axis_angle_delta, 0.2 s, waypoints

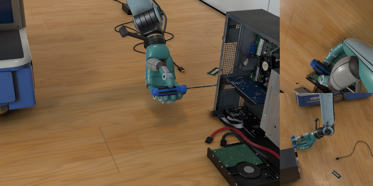R 441 613 92, 100 4 0, 0 -8 -100, 18, tips 18 38 148, 26 75 149, 5 74 150, -15 72 145, -33 71 130. Camera 1283 236 573, -83 29 -47, 32 95 3

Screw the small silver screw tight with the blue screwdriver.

position: 0.0 0.0 0.1; gripper: 0.3; thumb: 0.0 1.7 -0.5; index: -0.1 -0.9 -0.3; middle: 0.0 -0.6 -0.2; ring: 0.1 -0.2 -0.1; little: 0.0 0.0 0.0
